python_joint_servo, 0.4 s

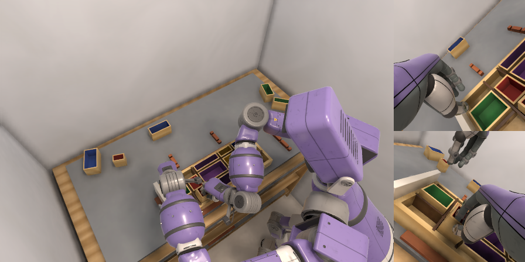R joints 127 -7 -105 109 56 -107 135, 433 110 116, 22 -4 -97, 92 -33 22, 0, tips 17 44 121, 22 59 124, 4 56 122, -10 40 66. L joints 130 51 -96 98 95 -54 3, 569 140 185, 0 0 -100, -71 71 0, 20, tips 14 -29 124, 21 -66 126, 4 -62 126, -10 -40 66. Torso joints 393. Base. Camera 299 485 1104, 26 -52 -81, -90 -44 0
right.servo_j([2.219, -0.131, -1.837, 1.895, 0.981, -1.865, 2.359])
right.gripper.move(0.000)
right.move_thumb(0.017, 0.044, 0.121)
right.move_index(0.022, 0.059, 0.124)
right.move_middle(0.004, 0.056, 0.122)
right.move_ring(-0.010, 0.040, 0.066)
left.servo_j([2.267, 0.884, -1.683, 1.715, 1.662, -0.946, 0.052])
left.gripper.move(0.020)
left.move_thumb(0.014, -0.029, 0.124)
left.move_index(0.021, -0.066, 0.126)
left.move_middle(0.004, -0.062, 0.126)
left.move_ring(-0.010, -0.040, 0.066)
torso.move(0.393)
base.move(0.000, 0.000, 0.000)

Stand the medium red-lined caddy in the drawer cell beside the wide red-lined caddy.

right.servo_j([2.152, -0.114, -1.795, 1.874, 0.943, -1.898, 2.297])
right.move_thumb(0.018, 0.060, 0.114)
right.move_index(0.021, 0.051, 0.121)
right.move_middle(0.005, 0.051, 0.119)
left.servo_j([2.270, 0.884, -1.681, 1.715, 1.664, -0.948, 0.051])
left.gripper.move(0.019)
torso.move(0.391)
